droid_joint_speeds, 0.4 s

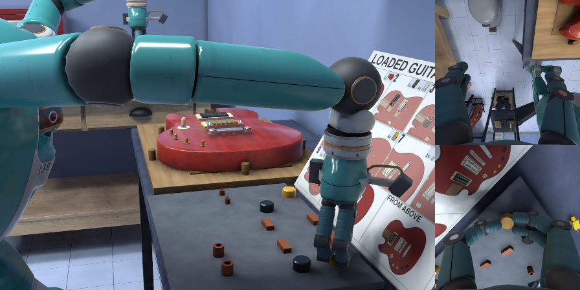R joints 112 75 -92 56 -74 83 -53, 613 -472 864, -1 -1 -100, -55 -83 2, 15, tips 0 -18 130, 12 14 131, -12 14 131. L joints 112 121 -63 121 -63 102 -59, 340 417 1026, 1 0 -100, 0 -100 0, 126, tips 0 75 145, 12 -74 147, -12 -74 147. Torso joints 379. Base. Camera 366 -1059 1209, 13 95 -29, 99 -13 0

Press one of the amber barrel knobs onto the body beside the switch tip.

[0.19, 0.02, -0.10, 0.00, 0.05, 0.11, 0.00, 1.00, 0.000, 0.000, 0.000, 0.000, 0.000, 0.000, 0.000, 0.000, 0.000, -0.02, 0.00, 0.02, 0.00, 0.00, -0.01, 0.00, 0.00, 0.000, 0.000, 0.000, 0.000, 0.000, 0.000, 0.000, 0.000, 0.000, 0.001, 0.000, 0.000, 0.000]
